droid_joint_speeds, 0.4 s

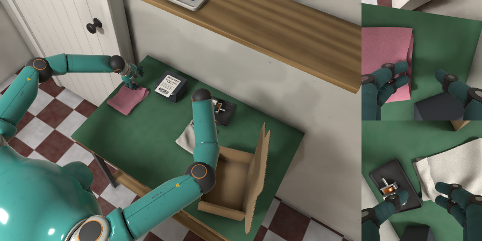R joints 98 50 -80 67 87 -73 -128, 657 -210 945, 26 -1 -97, -94 23 -25, 40, tips 0 -29 145, 12 28 146, -12 28 146. L joints 99 45 -101 62 -93 47 47, 701 211 865, 44 0 -90, 90 3 44, 40, tips 0 29 146, 12 -28 147, -12 -28 147. Torso joints 464. Base. Camera 71 -486 2007, 42 29 -86, 58 -82 0

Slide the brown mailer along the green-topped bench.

[0.00, 0.56, 0.04, 0.66, 0.24, -0.33, 1.31, 0.68, 0.000, 0.000, 0.000, 0.000, 0.000, 0.000, 0.000, 0.000, 0.000, 0.18, 0.12, 0.11, 0.11, 0.43, 0.63, -0.25, 0.68, 0.000, 0.000, 0.000, 0.000, 0.000, 0.000, 0.000, 0.000, 0.000, -0.001, 0.000, 0.000, 0.000]
